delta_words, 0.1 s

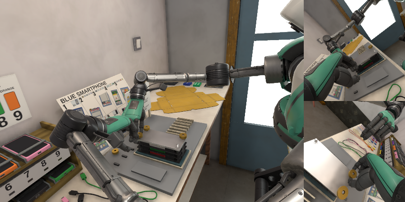R -86 387 606, -1 100 0, -32 0 -95, 16, tips 15 24 124, 16 67 125, 7 43 75, -10 40 66, -22 39 60. L -97 327 461, 16 94 31, -46 35 -82, 17, tips 15 -31 125, 23 -63 125, 6 -63 125, -10 -41 66, -21 -39 59. Base. Camera 494, -3 38 92, 100 9 0

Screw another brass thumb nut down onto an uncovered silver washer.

R left 4 up 13 away 1 cw 1 open 3t500498500i500503500m500500500l501501499 L right 0 open 1t500500500i500500500m500501500r500501499l500500500 B500500500
